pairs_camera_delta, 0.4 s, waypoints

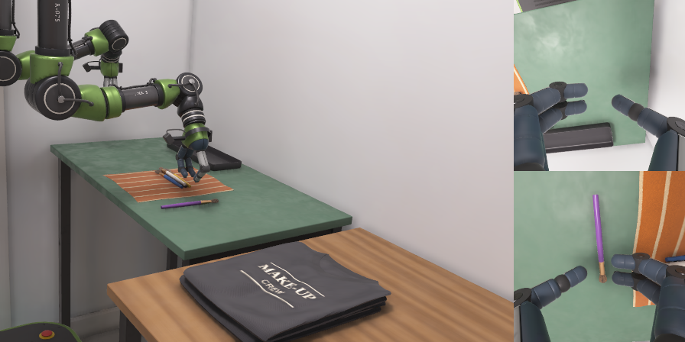R -170 23 1484, -9 95 29, -55 -29 78, 28, tips 0 -23 129, 12 22 131, -12 22 131. L -494 -229 1875, -10 95 28, -37 -30 88, 27, tips 0 23 130, 12 -22 131, -12 -22 131. Base. Camera 534, 10 -95 -28

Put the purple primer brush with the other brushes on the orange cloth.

R: position x=-7 y=+74 z=+23 rotation rx=-0.1 ry=-0.1 rz=+0.1 grip=+1 thumb thumb_x=+0 thumb_y=+0 thumb_z=+0 index index_x=+0 index_y=+0 index_z=+0 middle middle_x=+0 middle_y=+0 middle_z=+0 | L: position x=+0 y=+0 z=+0 grip=-1 thumb thumb_x=+0 thumb_y=+0 thumb_z=+0 index index_x=+0 index_y=+0 index_z=+0 middle middle_x=+0 middle_y=+0 middle_z=+0 | base forward=+0 left=+0 turn_left=+0.0
